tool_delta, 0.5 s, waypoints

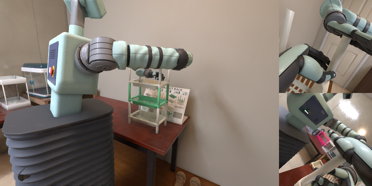R 113 96 855, -47 88 3, -88 -47 4, 24, tips 47 87 63, 22 118 84, 4 129 85. L 135 117 867, 14 32 -94, -99 7 -12, 12, tips 14 -24 104, 20 -49 106, 5 -48 106. Base. Camera 1109, 0 24 97, 100 -2 0

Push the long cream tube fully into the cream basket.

R500497513498501501501t500500499i500503496 L496498501499500500488t496485495i498508497m499508496 B500500500
